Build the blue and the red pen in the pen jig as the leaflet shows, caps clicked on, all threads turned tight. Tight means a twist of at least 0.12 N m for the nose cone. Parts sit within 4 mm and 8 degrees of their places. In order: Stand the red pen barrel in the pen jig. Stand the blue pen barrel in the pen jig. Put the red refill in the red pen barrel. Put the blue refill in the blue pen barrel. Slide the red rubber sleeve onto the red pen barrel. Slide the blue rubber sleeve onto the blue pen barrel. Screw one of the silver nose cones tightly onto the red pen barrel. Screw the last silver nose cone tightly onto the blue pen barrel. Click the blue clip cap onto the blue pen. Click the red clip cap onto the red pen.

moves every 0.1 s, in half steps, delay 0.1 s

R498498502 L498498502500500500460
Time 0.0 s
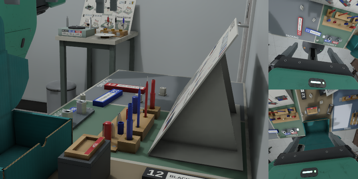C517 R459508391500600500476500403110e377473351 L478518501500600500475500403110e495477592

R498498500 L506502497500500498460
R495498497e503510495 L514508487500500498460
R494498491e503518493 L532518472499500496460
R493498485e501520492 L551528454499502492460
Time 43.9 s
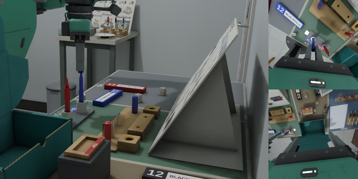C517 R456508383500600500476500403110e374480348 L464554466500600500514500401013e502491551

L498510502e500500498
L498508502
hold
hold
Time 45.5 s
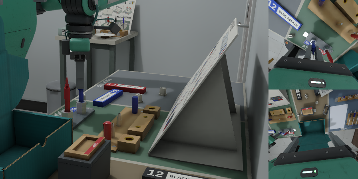C517 R456508383500600500476500403110e374480348 L464565466500600500514500401014e503495550

hold
hold
L498496502
L498482502
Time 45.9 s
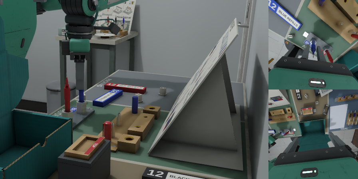C517 R456508383500600500476500403110e374480348 L464565466500600500514500401026e503495550

L500464502
L500440502
L500424502
L505434493500496500500
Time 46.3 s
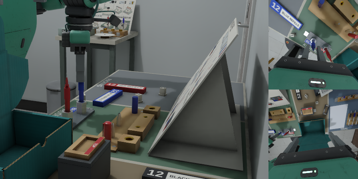C517 R456508383500600500476500403110e374480348 L464555466500600500514500401026e502490551

L513456479500494500500
L530482454500488500500e494494467
L547504433500480500500e493504448
L551522422500476500500e491514439
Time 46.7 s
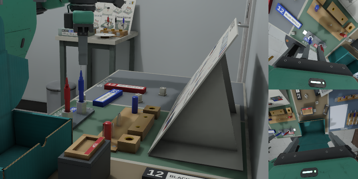C517 R456508383500600500476500403110e374480348 L469548458499600500521500402026e501487545

L553532419500474500500
L551540422498474498500
L549546424498474498500
L544556431498474498500
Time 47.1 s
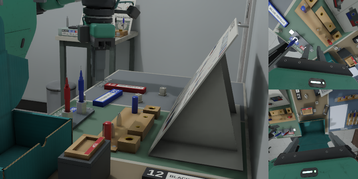C517 R456508383500600500476500403110e374480348 L480555441499600500539500408026e498493531

L538562442500476498500
L525552461500480498500
L513538479498486498500e492518477
L503518493e496506491
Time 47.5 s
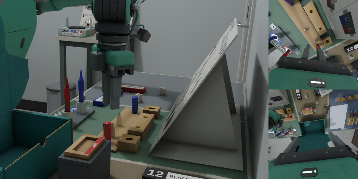C517 R456508382500600500476500403110e374480348 L487567429499600500554501416026e495500522

L500504502
hold
hold
hold
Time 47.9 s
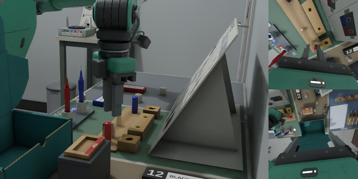C517 R456508383500600500476500403110e374480348 L488568429500600499555499416026e495500522

hold
L498516502500498500500
L498534502
L498552502
L498556502
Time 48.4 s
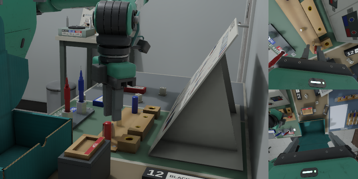C517 R456508383500600500476500403110e374480348 L488573429500600499556500417026e496504521

L498544502
L498524500
L498508502
L498502502
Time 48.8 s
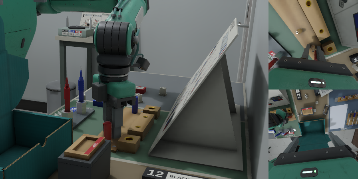C517 R456508383500600500476500403110e374480348 L488582429499600499556500417026e496508521

hold
L498498502500500500474
hold
hold
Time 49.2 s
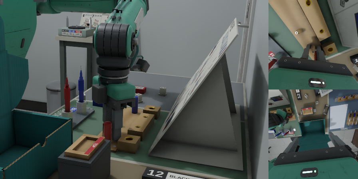C517 R456508383500600500476500403110e374480348 L488582429499600499556500417013e496508521

hold
L498496502
L498484502
L498468502
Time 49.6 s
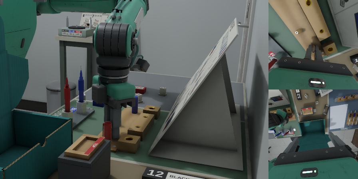C517 R456508383500600500476500403110e374480348 L488581429499600499555500417012e496508521

L498440502e498468500
L496418503e496452503
L488406510500498500500e497446507
L475408519500494500500
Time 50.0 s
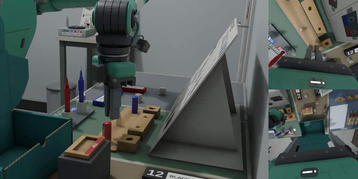C517 R456508383500600500476500403110e374480348 L487565429500600499556500417012e495498523

L458418528500490500500
L442428537500488500500
L431442543500488500500
L423454546500488502500e498460523
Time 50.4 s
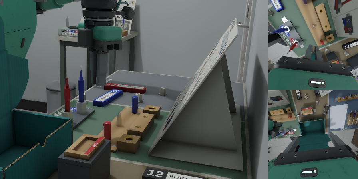C517 R456508383500600500476500403110e374480348 L475550437500600499562499422012e496488528

L421468547500488502500
L425480546502488502500
L443496535502490502500
L463504523500492502500
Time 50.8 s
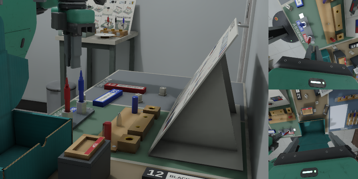C517 R456508383500600500476500403110e374480348 L461546446500600500569500427012e496482532

L484506511
hold
hold
hold
L496516501500492498500
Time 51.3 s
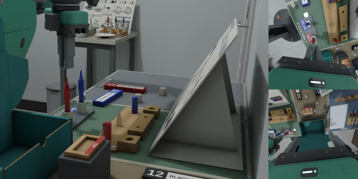C517 R456508383500600500476500403110e374480348 L459547447499600500570501429012e496483533

L498534500500486498500
L498542500500490498500
L500540502
L498530502
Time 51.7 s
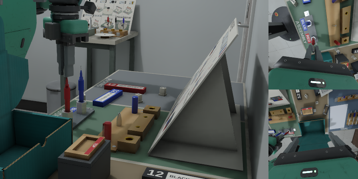C517 R456508383500600500476500403110e374480348 L459554446500600500575500434012e496486531

L498516502
L498510502
L498510502500506500500
L498512502500546500500e504512501
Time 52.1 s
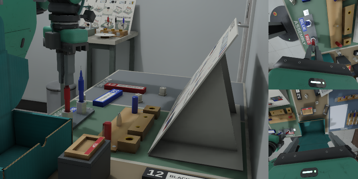C517 R456508383500600500476500403110e374480348 L459557446501600500574499433012e496487531

L498512502500588502500e506522501
L499512504500612502500e509532503
L498512502500620500500e508534501
L500512502500624500500e506530499
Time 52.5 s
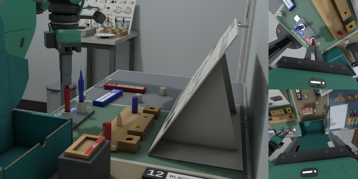C517 R456508383500600500476500403110e374480348 L458557446500600499520500402012e498491531

L498512502500624500500
L498512502500622500500
L498512502500622502500
L498508502500622502500e504524499
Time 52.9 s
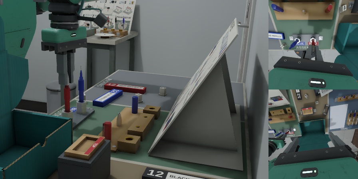C517 R456508383500600500476500403110e374480348 L458558447500600500435500424012e499497531

L498502502498622500500
L498502500498622500500
L498502500498620500500
L498502500498622500500e502516500
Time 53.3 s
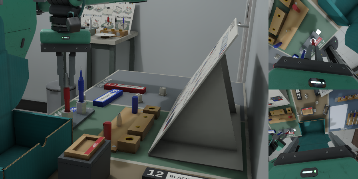C517 R456508383500600500476500403110e374480348 L459558447499600500400499503012e499500531

L498502500498622500500
L498502500500622500500
L498502502500622500500
L498502502500622502500e502516502
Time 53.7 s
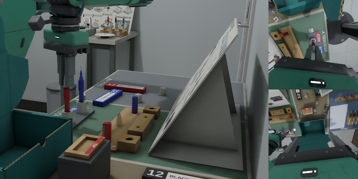C517 R456508383500600500476500403110e374480348 L459558447500600500440500580012e499503531

L498502502498620502500
L498502500498620500500
L498502502498622500500e500508498
L498502502500622500500
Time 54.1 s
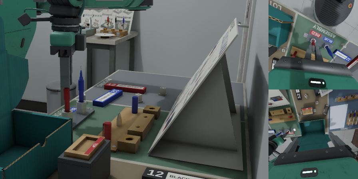C517 R456508383500600500476500403110e374480348 L459558446500600500525500597012e500505531

L498502502500622500500
L498502500500622500500
L498502500498620502500
L498502502498618502500e500506500
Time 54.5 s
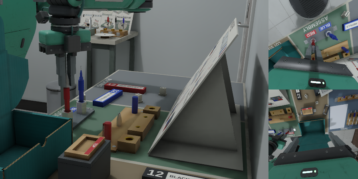C517 R456508383500600500476500403110e374480348 L459558446500600501591499541012e500508530

L498502502498608500500
L496502503498566500500
L498502500500524500500
hold
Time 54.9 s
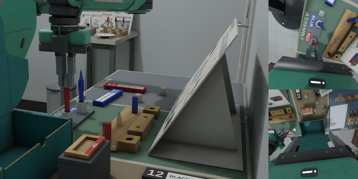C517 R456508383500600500476500403110e374480348 L459558447500600500598500481012e500507530

hold
L498502502498500500500
L498502502498500500510
hold
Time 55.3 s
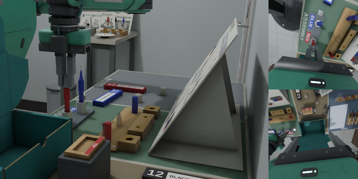C517 R456508383500600500476500403110e374480348 L459558446501600500598500480012e500507530

hold
hold
L498496502500492500500
L498496502500450500500
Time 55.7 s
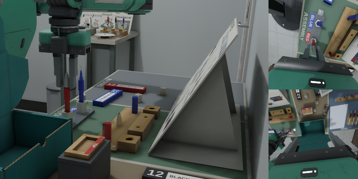C517 R456508383500600500476500403110e374480348 L459559446500600500598500481022e500508530

L498498502500406500500
L498498502500384500500
L498498502500382500500e500488502
L498498502500380500500
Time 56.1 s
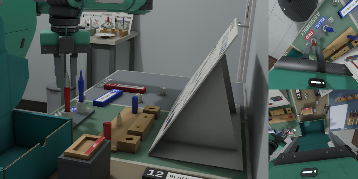C517 R456508383500600500476500403110e374480348 L458559446500600500588500547022e500507530

L498496502500380498500
L498498502500378498500
L498498502500378500500e500492502
L498498502500380500500
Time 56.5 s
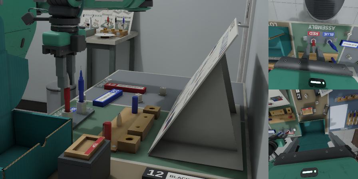C517 R456508383500600500476500403110e374480348 L458558446500600500519500598022e500505531

L498498502500380500500e500490502
L498498502500380500500
L498498502500380500500e498486498
L498498502500378500500
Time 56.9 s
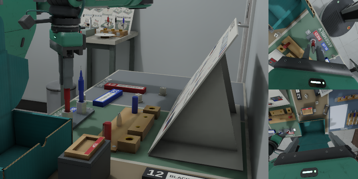C517 R456508383500600500476500403110e374480348 L458558446499600500435499576022e499502531

L498496502500378500500
L498498502500380500500e498484500
L500498502500380500500
L500496502500380500500
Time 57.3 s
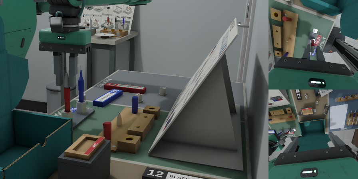C517 R456508383500600500476500403110e374480348 L459558446499600500400499496022e499499531

L498498502500380500500e498484500
L498498502500380500500
L498498502500380500500
L498498502500380500500e496480499
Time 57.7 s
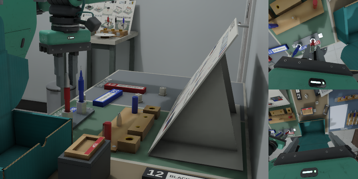C517 R456508383500600500476500403110e374480348 L459558446500600500440499420022e499496531

L498498502500388500478
L498496502500430500500
L498498502500474500500
hold
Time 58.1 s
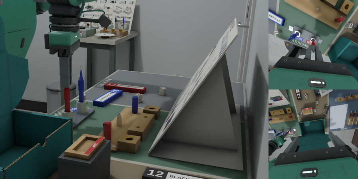C517 R456508383500600500476500403110e374480348 L459558446500600500500500400012e498492531

L498498502500508500500
L498498502498550500500
L498498502498594500500
L498498502500616500500e504520499
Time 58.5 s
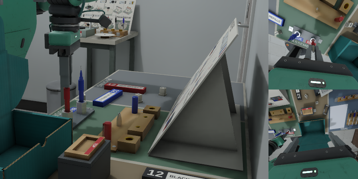C517 R456508383500600500476500403110e374480348 L459558446499600499476499403012e498495531

L498498502500618500500
L498500500500620498500
L498500502498620498500e502516500
L498500502498622500500
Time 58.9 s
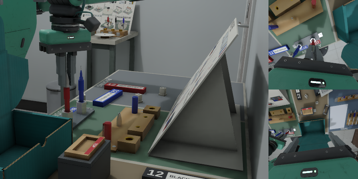C517 R456508383500600500476500403110e374480348 L459558446500600500410500457012e499498531

L498500500498622500500
L498500500500620500500
L498500500500622500500e502512500
L498500500498622500500
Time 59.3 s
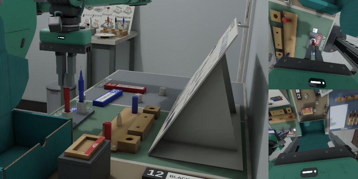C517 R456508383500600500476500403110e374480348 L459558447499600500410499543012e499502531

L498500502498620500500
L496500503498620500500
L498500500500620500500e499508496
L498500500500620500500
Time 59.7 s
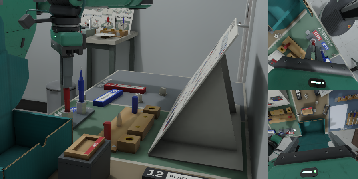C517 R456508383500600500476500403110e374480348 L459558447499600500478500598012e499504531

L498500502498620500500
L498500502498622500500
L498500502498622500500
L498500500498620500500e500508498
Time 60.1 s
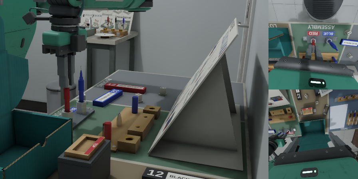C517 R456508383500600500476500403110e374480348 L459558447500600501562500578012e500507530

L498500500498620500500
L498500500500620500500
L498500502500612500500
L498500502498570502500
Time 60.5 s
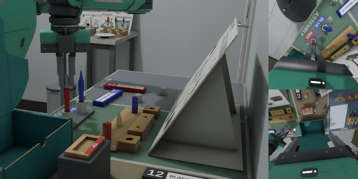C517 R456508383500600500476500403110e374480348 L459558446501600501600499501012e500508530

L498500502498526502500
hold
hold
L496500501500500500510
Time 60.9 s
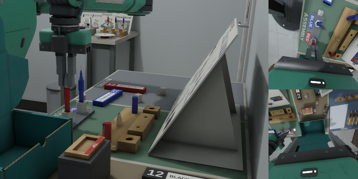C517 R456508383500600500476500403110e374480348 L459558447500600500598500480012e500509530

hold
L498500502498498500500
hold
L498496502500492500500
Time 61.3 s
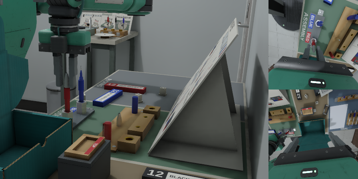C517 R456508383500600500476500403110e374480348 L459558446500600500598500480022e500509531

L498496502500452500500e500494500
L498498502500406500500
L498500502500384500500e500490502
L498500502500380500500
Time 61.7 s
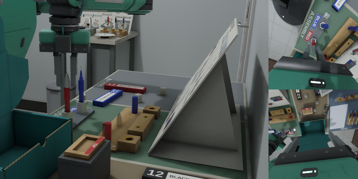C517 R456508383500600500476500403110e374480348 L459558446499600500597500526022e500507531

L498496502500380498500
L498496502500378500500e500494500
L498498502500380500500
L498498502500380500500e500492502
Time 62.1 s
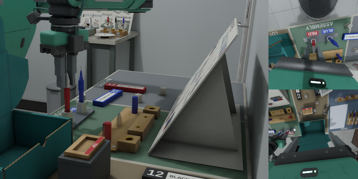C517 R456508383500600500476500403110e374479348 L459558446499600500540500592022e500506531

L498498502500380500500
L498498502500380500500e498484498
L498500502500380500500
L498498502500378500500
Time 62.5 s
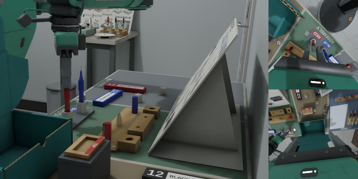C517 R456508383500600500476500403110e374480348 L459558446499600500454500589022e499503531

L498498502500380500500
L498498502500380500500e498486498
L498498502500380500500
L498498502500378500500
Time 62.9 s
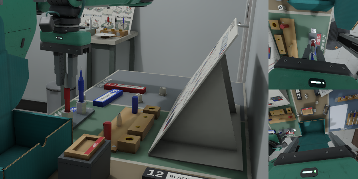C517 R456508383500600500476500403110e374480348 L459558446499600499402500519022e499500531

L498498502500380500500e498484498
L498498502500378500500
L498498502500380500500e498484500
L498498502500380500500
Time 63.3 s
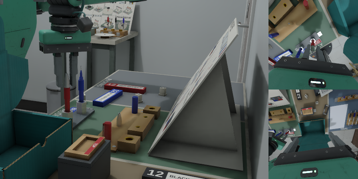C517 R456508383500600500476500403110e374480348 L458558446500600499424499435022e499497531

L500498502500380500500e496480499
L498498502498388500478
L498498502498430500500
L498498502500474500500
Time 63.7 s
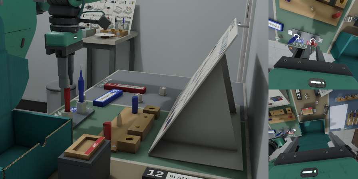C517 R456508383500600500476500403110e374480348 L459558446500600499496499400013e498493531

hold
L498498502500510500500
L498498502500550500500
L498498502500594500500e504518501
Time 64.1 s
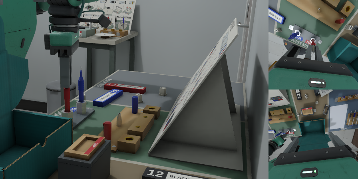C517 R456508383500600500476500403110e374480348 L459558446500600500494500400012e498494531

L498500502500614500500
L498500502500620500500e504520501
L498500502500620500500
L498498502500620500500
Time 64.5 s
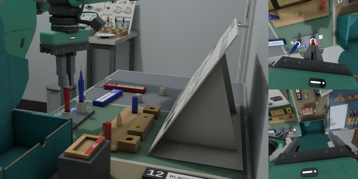C517 R456508383500600500476500403110e374480348 L459558447500600500422499438012e499498531

L498498500498622500500e502516500
L498500500498620500500
L498500500498620500500
L498500500498622500500
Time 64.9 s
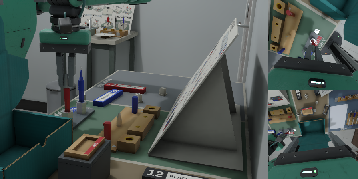C517 R456508383500600500476500403110e374480348 L459558447499600500402499522012e499502531

L498500500498622500500e499510496
L498500502500620500500
L496500503500620500500
L498500500498620500500
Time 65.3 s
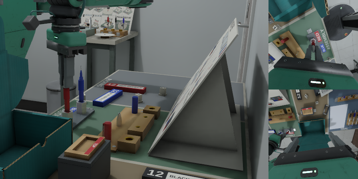C517 R456508383500600500476500403110e374480348 L459558447499600501457499590012e499504531

L498500500498622500500
L498500502498622500500e500508498
L496500503498620500500
L498500500498620500500
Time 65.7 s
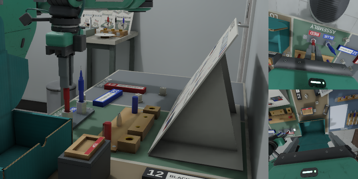C517 R456508383500600500476500403110e374480348 L459558447500600501543500590012e500506531

L498500500500622500500
L498500500500622500500
L498500502498620500500e500506500
L498500502498610502500
